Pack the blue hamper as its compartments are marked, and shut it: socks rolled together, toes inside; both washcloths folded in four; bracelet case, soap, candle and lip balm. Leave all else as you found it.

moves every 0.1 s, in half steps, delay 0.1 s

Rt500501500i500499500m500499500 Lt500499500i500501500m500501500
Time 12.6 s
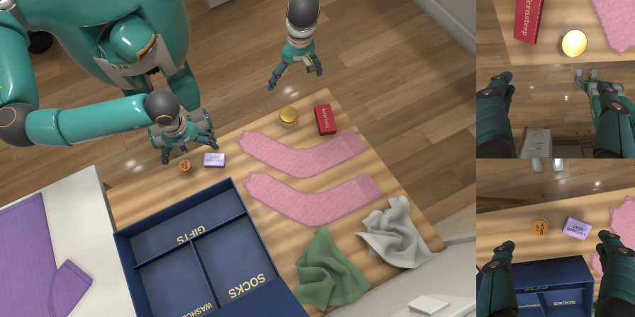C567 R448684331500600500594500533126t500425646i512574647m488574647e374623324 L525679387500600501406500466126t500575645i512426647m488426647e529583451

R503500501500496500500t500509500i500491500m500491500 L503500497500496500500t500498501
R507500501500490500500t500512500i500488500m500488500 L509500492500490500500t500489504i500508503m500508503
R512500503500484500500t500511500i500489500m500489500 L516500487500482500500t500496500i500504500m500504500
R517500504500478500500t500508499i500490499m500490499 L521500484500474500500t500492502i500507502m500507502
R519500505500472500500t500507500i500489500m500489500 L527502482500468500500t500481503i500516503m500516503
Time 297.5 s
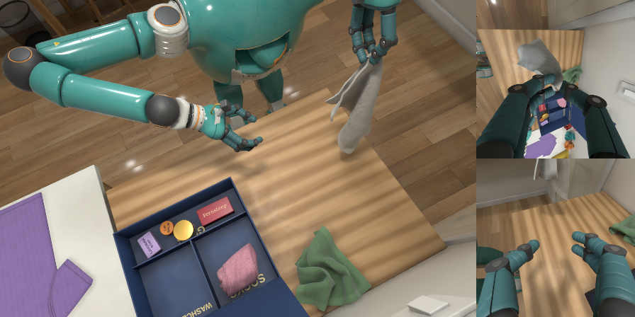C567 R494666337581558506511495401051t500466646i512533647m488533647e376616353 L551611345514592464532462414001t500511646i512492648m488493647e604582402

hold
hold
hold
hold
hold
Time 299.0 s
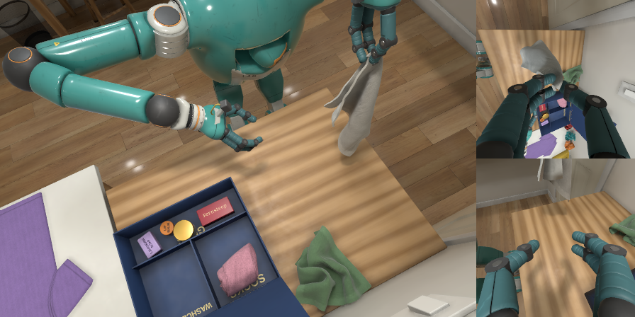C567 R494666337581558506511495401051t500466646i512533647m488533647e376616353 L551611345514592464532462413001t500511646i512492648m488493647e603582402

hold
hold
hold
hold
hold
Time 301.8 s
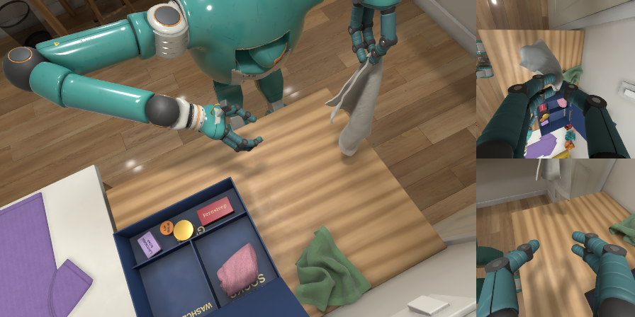C567 R494666337581558506511495401051t500466646i512533647m488533647e376616353 L551611345514592464532462413001t500511646i512492648m488493647e603582402

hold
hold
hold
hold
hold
R509498501t500505500i500495500m500495500 L502500499500506500500
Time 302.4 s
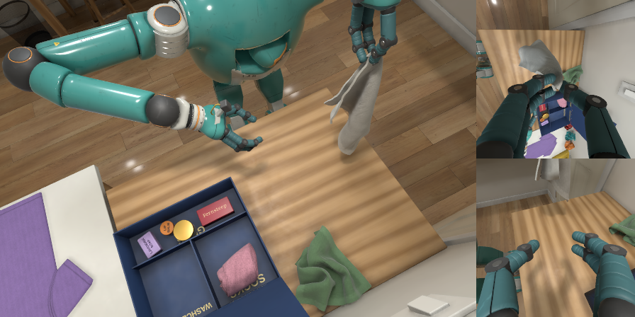C567 R494666337581558506511495401051t500466646i512533647m488533647e376616353 L551611345514592464532462413001t500511646i512492648m488493647e603582402

R520496500501500497500 L504500498500512500500
R530494500t500505500i500495500m500495500 L506500498500516500500
R538494501501500497500t500505500i500495500m500495500 L507500497500520500500
R542492501503500497500t500503499i500497499m500498499 L507498497500522500500
R542494501503502497500t500507498i500495499m500495499 L507498497500524500500
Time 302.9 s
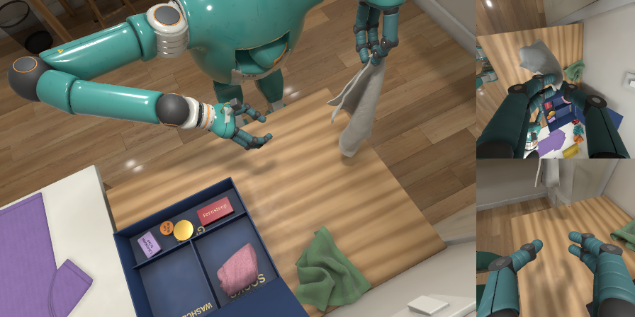C567 R501665337582556506511495401038t500472646i512527647m488527647e380617347 L553611344509592463520462410001t500511646i512492648m488493647e606584403

R541494500501502497500t500501500i500499500m500499500 L507498497500524500500
R542494501500500496500t500504500i500497500m500497500 L507498497500522500500
R542492501502500495500t500499500i500500501m500500501 L507500497500522500500
R541494500t500499500 L507500497500524500500
R541494500503500497500i500501500 L509498496500524500500
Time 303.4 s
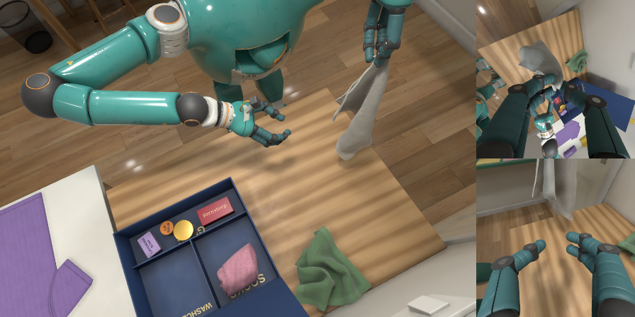C567 R513663337584553507510497401032t500476645i512524647m488525646e389618337 L554610343500592462500462408001t500511646i512492648m488494647e610587404

R542492501502500495500t500499501 L509498496500522500500
R542492501 L507500497500522500500
R542494501501502497500 L507500497500524500500
R541494500503502497500 L507498497500524500500
R541494500502500495500 L507498497500522500500
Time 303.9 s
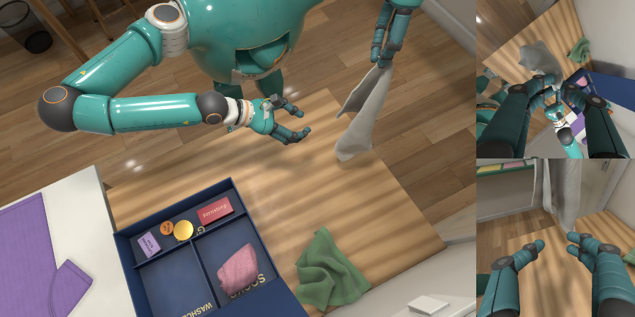C567 R525661338586550507509499400034t500474646i512525646m488525647e400618329 L556610342492592463479462410001t500511646i512492648m488494647e613591405

R539494500e539504479 L507498495500522500500
R539492500501502497500e537504480 L507500495500522500500
R533494501501502497500e532506484 L507500497500518500500
R523498499501500497500 L506500498500514500500
R511498500501500497500 L502500499
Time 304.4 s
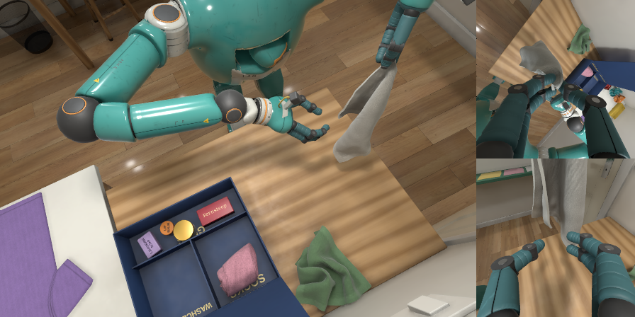C567 R535660338588548508509500400034t500474646i512525646m488525647e410620323 L558610342484592465462462416000t500510646i512492648m488495647e614593405

hold
hold
hold
hold
hold
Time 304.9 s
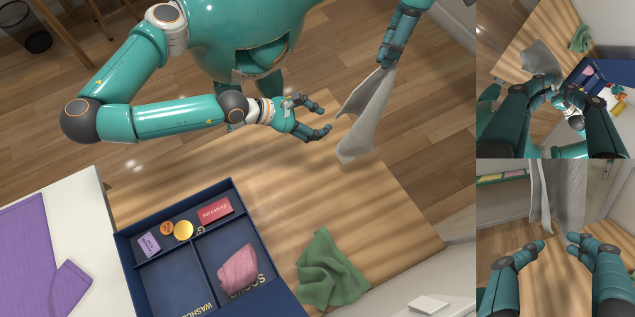C567 R536659338588547508509500400034t500474646i512525646m488525647e411621322 L558610341484592466461462416000t500510646i512492648m488495647e615594405

hold
hold
hold
hold
hold
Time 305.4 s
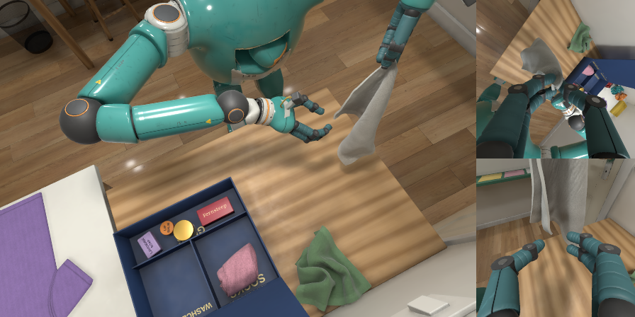C567 R536659338588547508509500400034t500474646i512525646m488525647e411621322 L558610341484592466461462416000t500510646i512492648m488495647e615594405

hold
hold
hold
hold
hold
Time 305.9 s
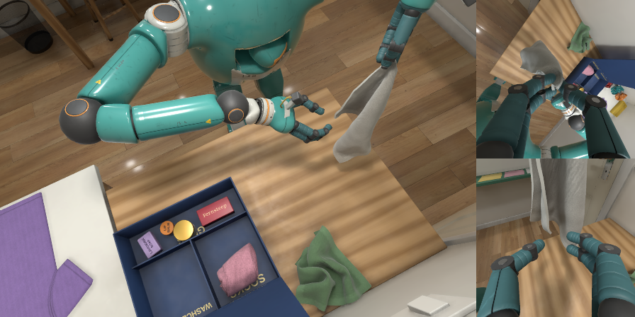C567 R536659338588547508509500400034t500474646i512525646m488525647e411621322 L558610341484592466461462416000t500510646i512492648m488495647e615594405

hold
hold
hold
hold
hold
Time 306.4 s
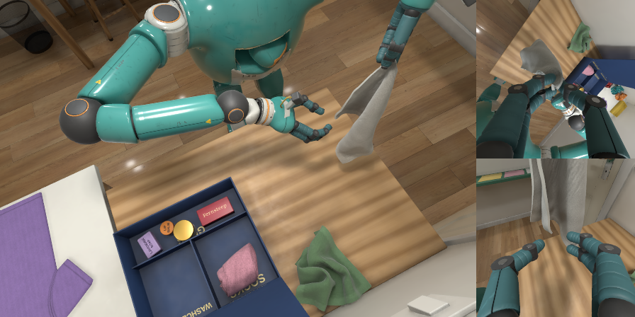C567 R536659338588547508509500400034t500474646i512525646m488525647e411621322 L558610341484592466461462416000t500510646i512492648m488495647e615594405

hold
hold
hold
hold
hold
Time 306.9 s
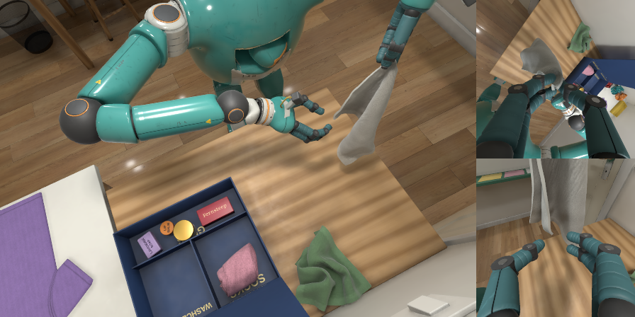C567 R536659338588547508509500400034t500474646i512525646m488525647e411621322 L558610341484592466461462416000t500510646i512492648m488495647e615594405

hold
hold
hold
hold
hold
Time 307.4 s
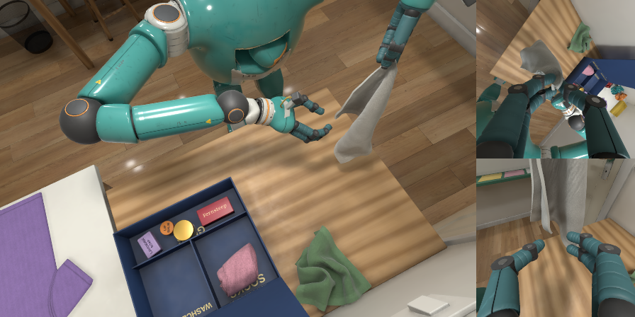C567 R536659338588547508509500400034t500474646i512525646m488525647e411621322 L558610341484592466461462416000t500510646i512492648m488495647e615594405

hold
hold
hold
R508498503500498500500
R517498508499494498500
R526498510500490496500
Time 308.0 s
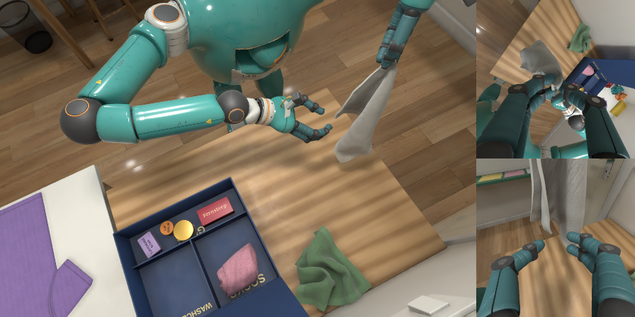C567 R536659338588547508509500400034t500474646i512525646m488525647e412621322 L558610341484592466461462416000t500510646i512492648m488495647e615594405

R532498514502488495500
R534498518501492497500
R534500518499496498500
R528500514
R519500509
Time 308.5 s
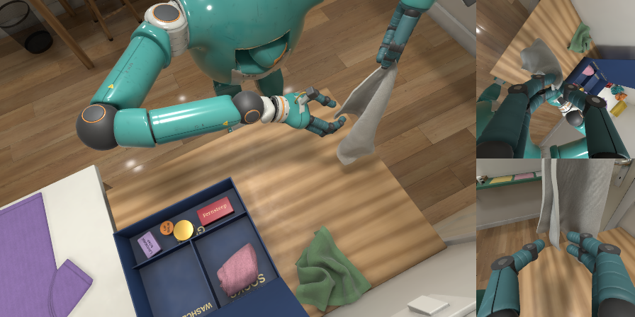C567 R545659342588544515517500401034t500474646i512525646m488525647e421622319 L558610341484592466461462416000t500510646i512492648m488495647e615594405

R509500505
hold
hold
R500500500
hold
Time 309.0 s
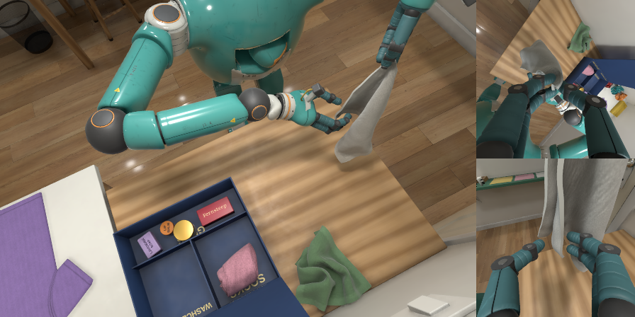C567 R547659344588544515517500401034t500474646i512525646m488525647e424624318 L558610341484592466461462416000t500510646i512492648m488495647e615594405

hold
Rt500505500i500496500m500495500
Ri500495500
Rt500506500m500495500
Rt500506500i500495500m500494500
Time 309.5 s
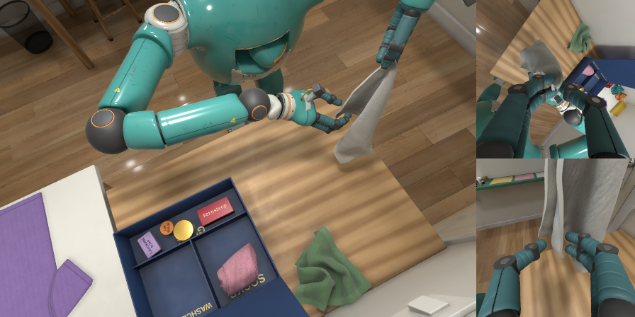C567 R547659344589544515517500401026t500478646i512522646m488521647e424624318 L558610341484592466461462416000t500510646i512492648m488495647e615594405

Rt500505500i500495500m500495500
Rt500506500i500495500m500494500
Rt500505500i500495500m500494500
Rt500505500i500495500m500494500
Rt500505500i500495500m500494500
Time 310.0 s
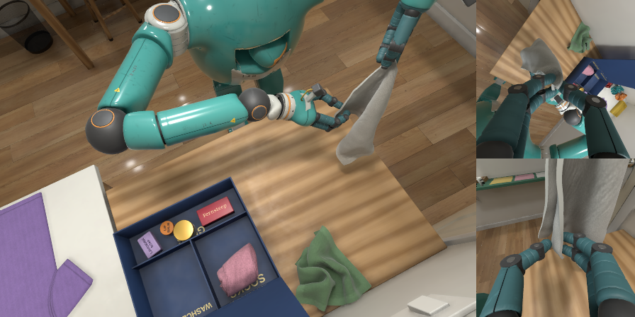C567 R547659344589544515517500401011t500486646i512515647m488514647e424624318 L558610341484592466461462416000t500510646i512492648m488495647e615594405

Rt500505500i500495500m500494500
Rt500505500i500495500m500494500
Rt500505500i500495500m500494500
Rt500506500i500495500m500494500
Rt500507499i500495500m500493499
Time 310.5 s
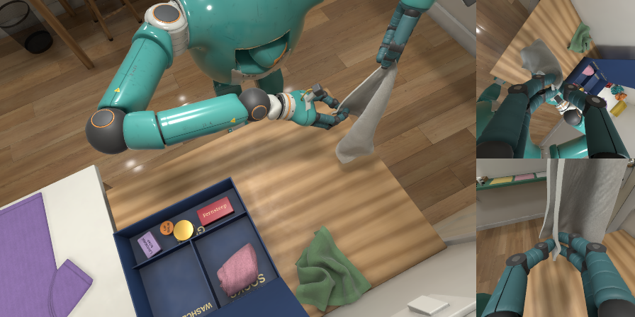C567 R547659344589544515517500401000t500492646i512509647m488507648e424624318 L558610341484592466461462416000t500510646i512492648m488495647e615594405

Rt500503499i500494500
Ri500493499m500495498
Rt500505498i500494499m500495498
Rt500510496i500495497m500492496
Rt500514494i500492496m500489495
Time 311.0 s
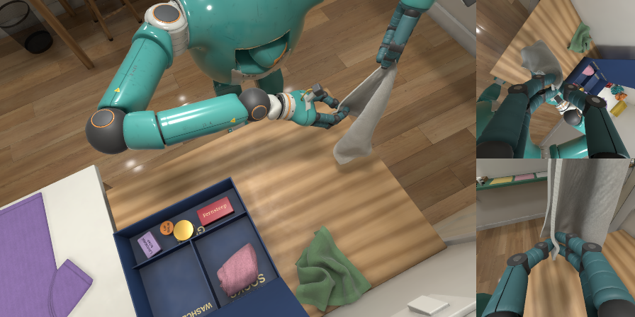C567 R547659344589544515517500401000t500491647i512506648m488506649e424624318 L558610341484592466461462416000t500510646i512492648m488495647e615594405

Rt500517492i500490494m500487494
hold
hold
hold
hold
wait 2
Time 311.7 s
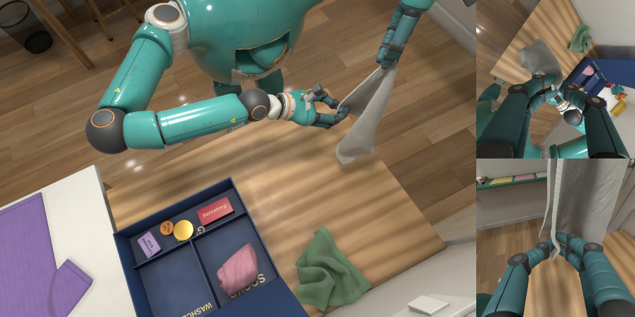C567 R547659344589544515517500401000t500492647i512507647m488506648e424624318 L558610341484592466461462416000t500510646i512492648m488495647e615594405

hold
hold
hold
hold
hold
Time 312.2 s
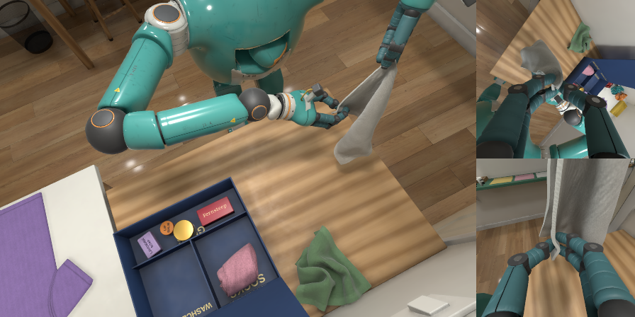C567 R547659344589544515517500401000t500492647i512507647m488506648e424624318 L558610341484592466461462416000t500510646i512492648m488495647e615594405

hold
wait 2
R490502498497500503500 L498504501500498500500
R480504493494500507500e486470508 L498510501501496502500
R475504491493498509500e484468509 L498514501501496502500
R474504490491498510500e483470512 L499514503499496503500
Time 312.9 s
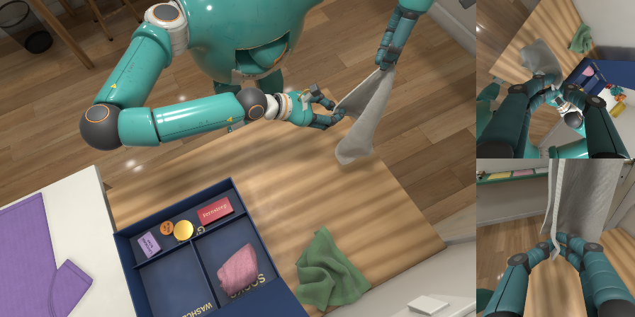C567 R545659343587547514517498402000t500492647i512507647m488506648e422621319 L558611342484593466463462415000t500509646i512492648m488495647e615594405

R469506489488498514500e481472512 L499516503500494504500e507502512
R465504489488500514500e480478513 L497520503500494504500
R462502488487500514500e480476515 L496522502500494504500
R461500486486498517500 L498524501501492506500
R461496486486498519500 L496524502501490506500
